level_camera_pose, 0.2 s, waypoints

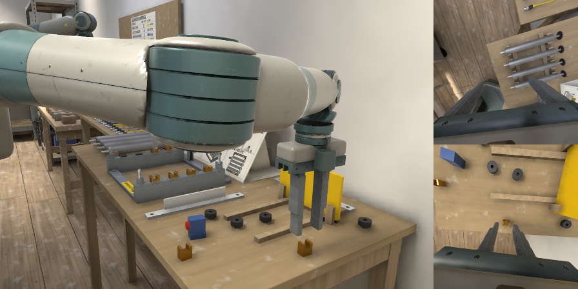R 176 310 607, 0 100 0, 89 0 46, 40. L -496 125 1359, 0 100 0, 91 0 41, 128. Base. Camera 375, 0 24 97, 100 -1 0
R544578402500600500589500546040 L376531590500600500591500541128 B500500500

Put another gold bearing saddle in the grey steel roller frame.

R544578402500600500589500546041
